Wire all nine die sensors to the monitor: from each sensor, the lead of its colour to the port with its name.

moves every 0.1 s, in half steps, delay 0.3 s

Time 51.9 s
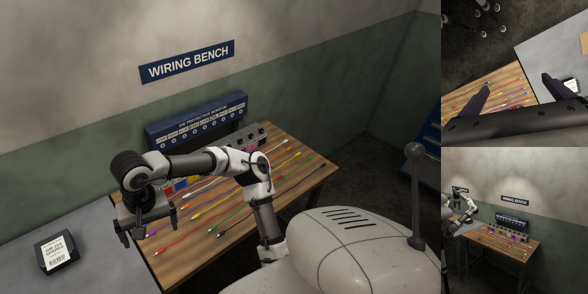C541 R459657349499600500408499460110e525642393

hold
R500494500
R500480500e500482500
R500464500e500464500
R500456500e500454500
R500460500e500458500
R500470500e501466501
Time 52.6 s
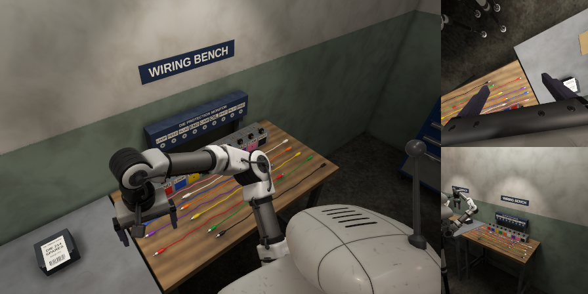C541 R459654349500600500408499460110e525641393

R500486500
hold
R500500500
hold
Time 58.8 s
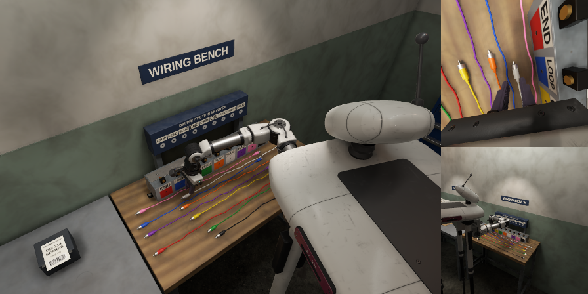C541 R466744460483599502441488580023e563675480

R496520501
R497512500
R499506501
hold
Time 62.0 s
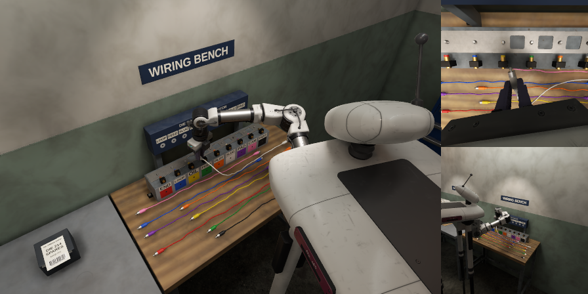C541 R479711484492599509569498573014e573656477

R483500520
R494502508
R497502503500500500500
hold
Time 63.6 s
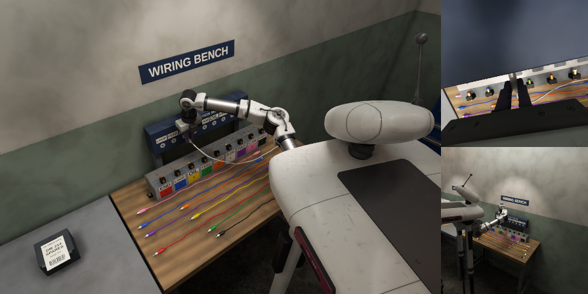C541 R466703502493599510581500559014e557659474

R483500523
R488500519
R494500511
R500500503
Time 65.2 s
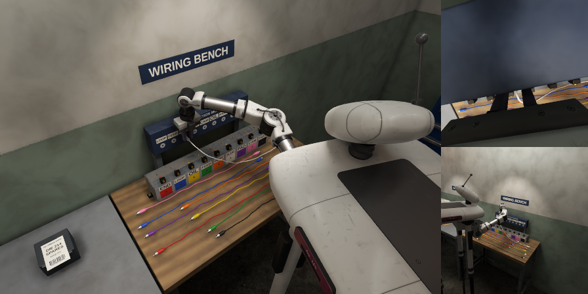C541 R464703505492599510580500559025e554659474

R450512408500462500500
R441530411501444501500
R438544416501434501500
R438548419500432503500
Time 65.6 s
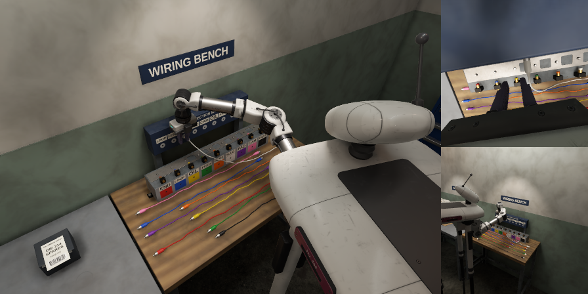C541 R459699493491599510575500566025e553656472

R439552420500432503500
R440552422500434503500
R439552423500434503500
R439552423500432503500
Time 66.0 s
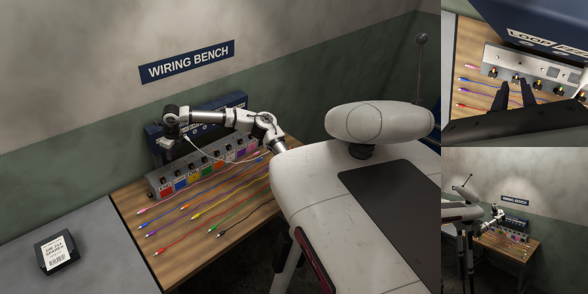C541 R446708475487599505537500593025e545661471

R439554423500432503500
R440554425500434503500
R442560426500434503500
R444568429499438501500
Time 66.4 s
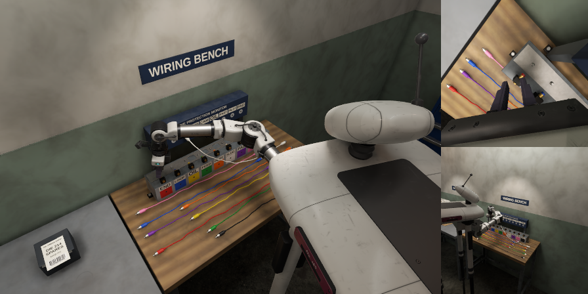C541 R434719459484599498489500599025e534669467

R456574445499456501500
R469572466499476501500
R484552485
R493530493
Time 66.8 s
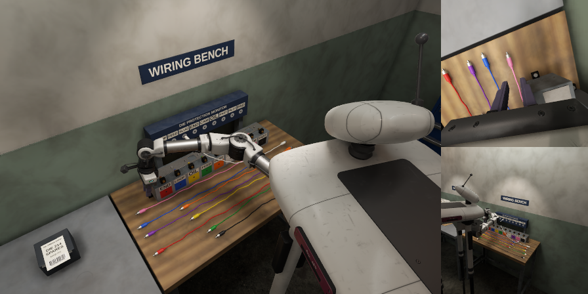C541 R422732444486599491447501585025e521678459

hold
R500502500
hold
hold
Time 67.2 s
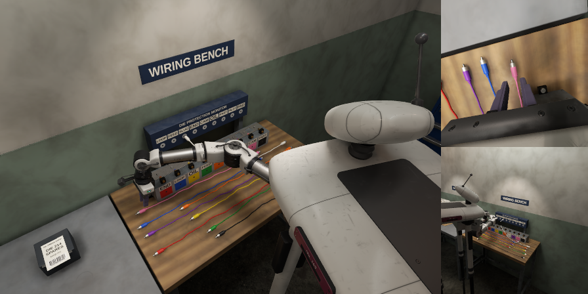C541 R419742441486599490442501581025e517684455

R492518497500502500500
R486536494
R486544491500502500500
R490538495
R494530497
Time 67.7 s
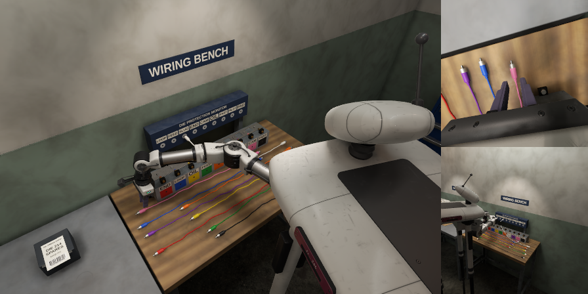C541 R418744441486598490443500582025e516684455

R496520498
R497512497
R499508499500502500476
hold
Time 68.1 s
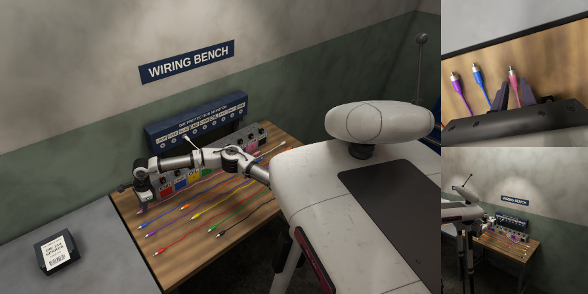C541 R416751440486598490443500582025e514688452

R500502500
hold
hold
hold
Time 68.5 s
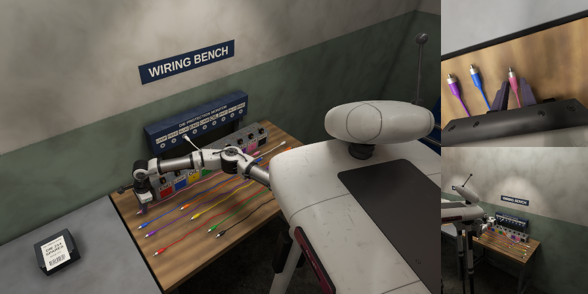C541 R416753439486598490444500583021e514689452

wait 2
R504484502
R511464503
R532434509501506501500
R557414513500516500500
R583408520500530500500
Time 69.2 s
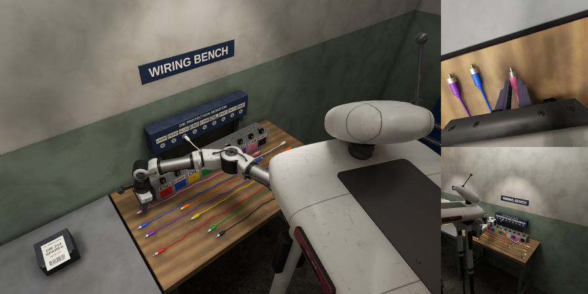C541 R416752439486599490444500583014e514689452

R599416521499542499500
R611426521499550499500
R616434525499554499500
R619440528499556499500e608456545
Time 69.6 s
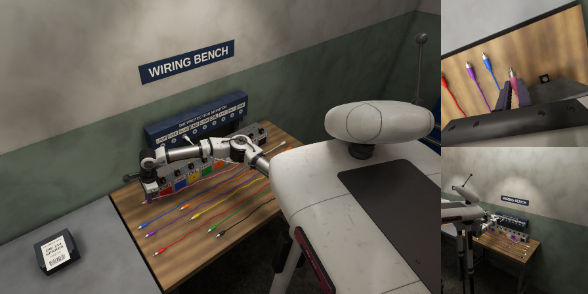C541 R426736442484598492453499588014e525680462

R619444533500556497500e607460535
R615446544500554497500
R610448557499554499500
R604452571499556499500
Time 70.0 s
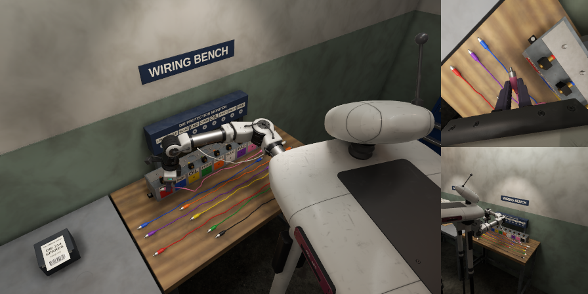C541 R449722447482598498488500599014e546669474

R596458583499556499500
R586464595499556499500
R578470605499554499500
R569474613501554499500
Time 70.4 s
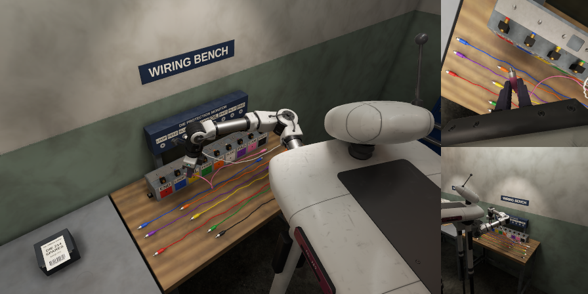C541 R472711458483598505527500596014e569662478

R558478618501552499500
R547482621501546499500
R537488622500536500500
R520496609500520500500
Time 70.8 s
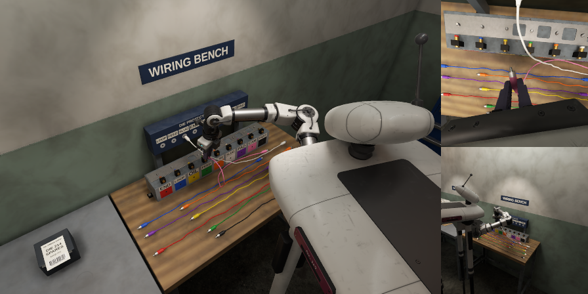C541 R490704482487598511565500576014e589656477

R503504587500508500500
R492506553
R490506528
R494502511
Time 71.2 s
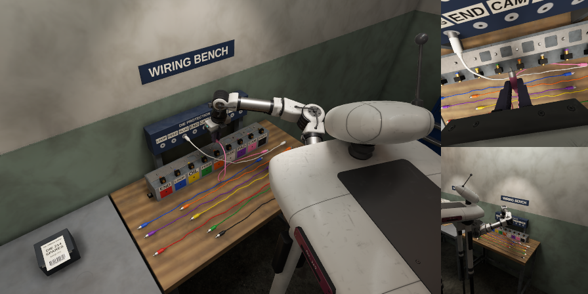C541 R497702503489599513580501560014e591657477

hold
hold
hold
hold
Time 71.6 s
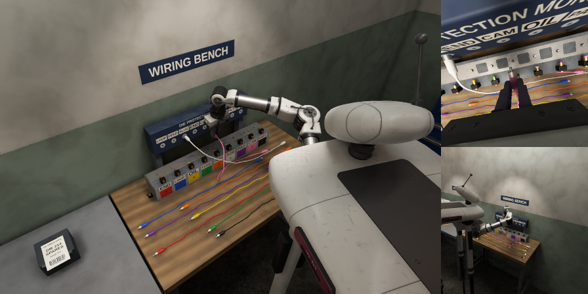C541 R496703511490599513580500560014e587658477

hold
hold
R499500499
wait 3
R489500515
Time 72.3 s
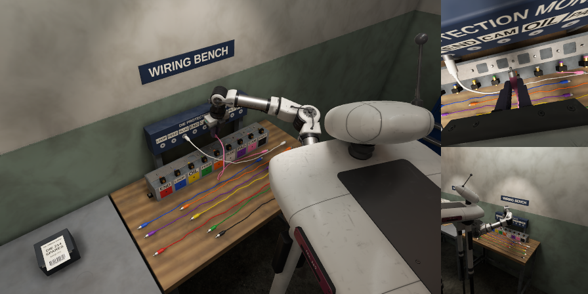C541 R496703511490599514580500560014e587658477

R477500529
R471500537500502500500
R474500534
R480500529
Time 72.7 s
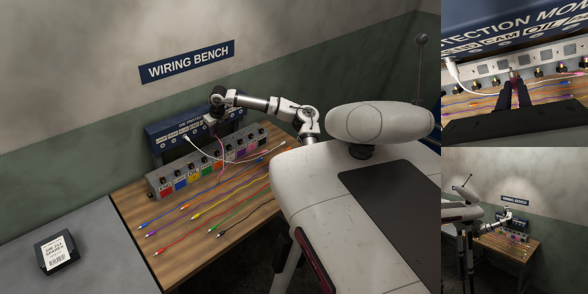C541 R494703512489599513580500560014e586658478

R485500522503500500500
R486500518
R485500519
R483500520
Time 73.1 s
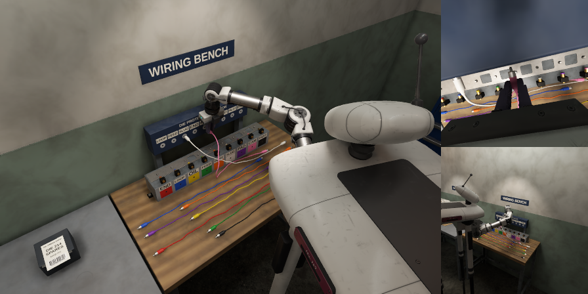C541 R489703519490599513581500559014e579659478

R482500522
R482500522
R488500516
R494500508
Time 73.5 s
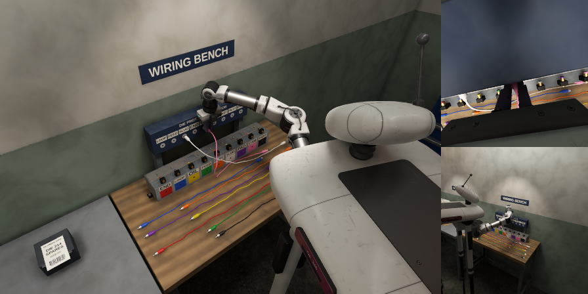C541 R487703522491599513581500559014e574660478

R500500500
R500500497
hold
hold
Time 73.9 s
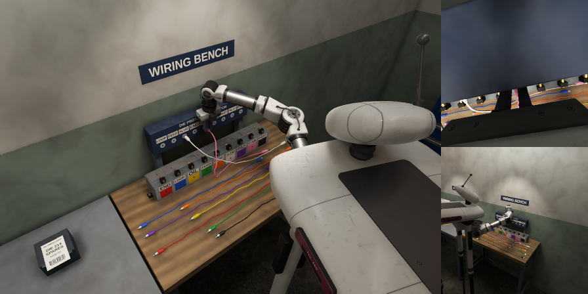C541 R487703522491599513581499559014e572660478

R499498499500500500511
hold
hold
hold
R501498499
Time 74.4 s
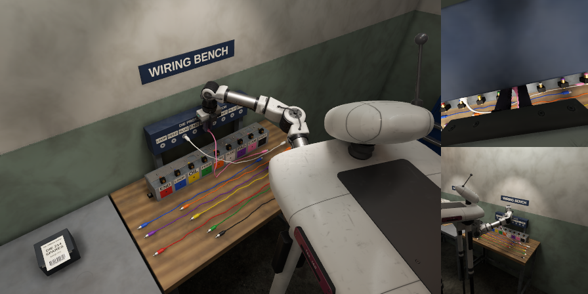C541 R487703522490599514581500559019e574660478

R505486490
R508474474500498500500
R508474437500490500500
R505486401500480500500
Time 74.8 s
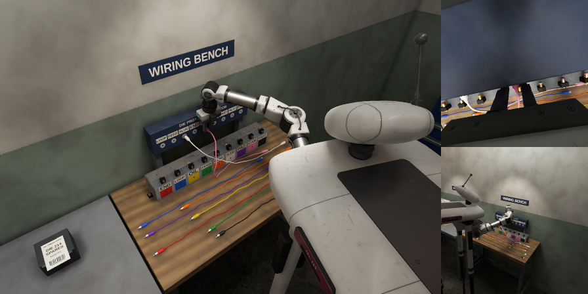C541 R487703522490598514581500559025e574659478

R499508382499460501500e542506502
R496528379499442501500e534522507
R492544383499434499500e522532510
R490548385499432499500
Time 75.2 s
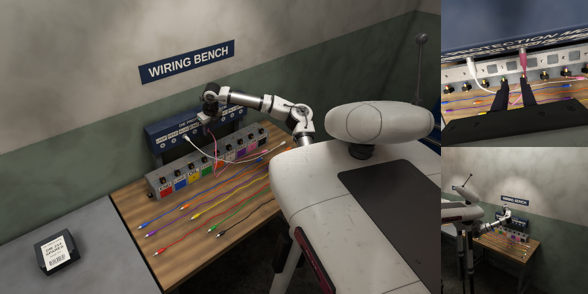C541 R488699507488598514574500567025e580656477

R488552387499430501500
R489552389499430501500
R489554389497430500500
R489554389499432499500
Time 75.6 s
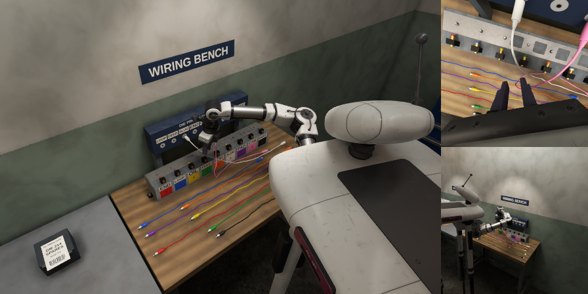C541 R486707483484598507536499593025e585661479

R487554390500432500500
R487556390499432501500
R487562393497434500500
R487566399499440499500
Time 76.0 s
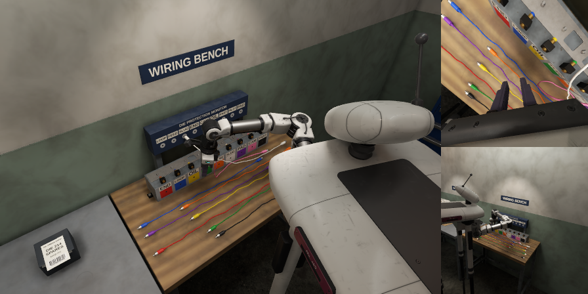C541 R483718460483599498488499599025e582669480

R489572422500458500500
R490572450500478500500
R493554477499492501500
R495530491
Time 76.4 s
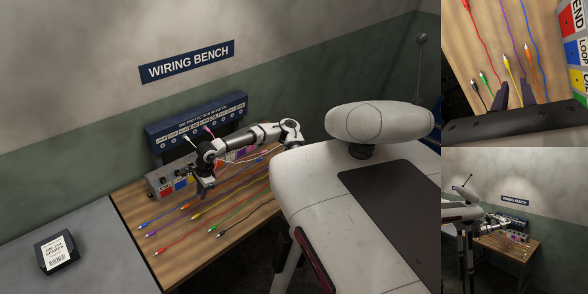C541 R480732439486599491445500584025e572676481

R499512499
R500504500500500500500
hold
hold
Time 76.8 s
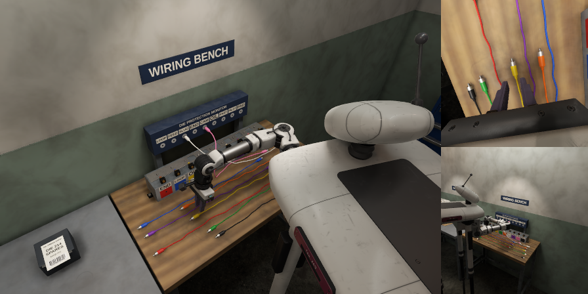C541 R479741434486598490440500580025e568682481

hold
R490518495
R481538493
R481546493
R488540495
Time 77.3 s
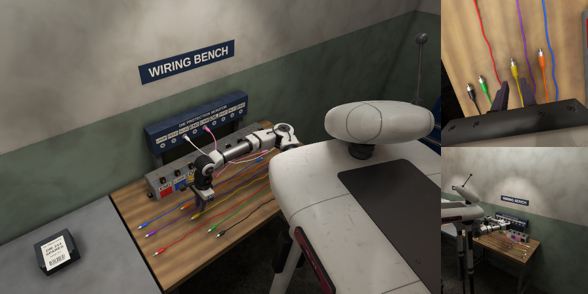C541 R479742434486598490440500580025e568682481

R493528495
R496520496e497516500
R499512499e500514500
R500508500
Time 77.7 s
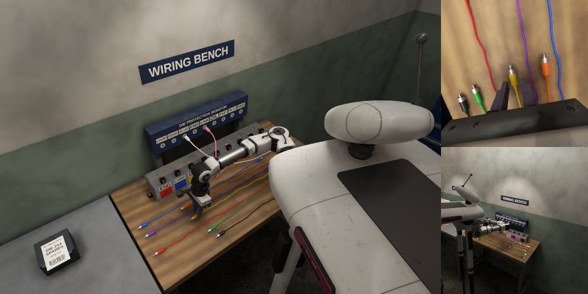C541 R476751433486598490440500580025e564686480

hold
R499500499500500500476
hold
R500502500
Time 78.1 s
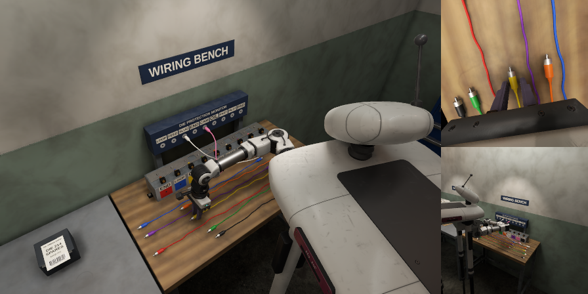C541 R475753432486598490440500580025e563689480

hold
hold
hold
hold
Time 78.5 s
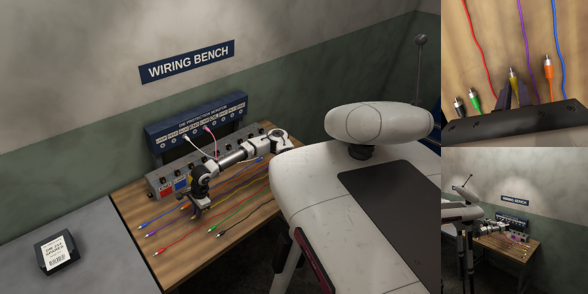C541 R475753432486598489440500580014e563689480

hold
R501484501
R503460503500502500500
R504424504500514500500
R507400507500530500500
R505388509501548499500
R507392510501560499500
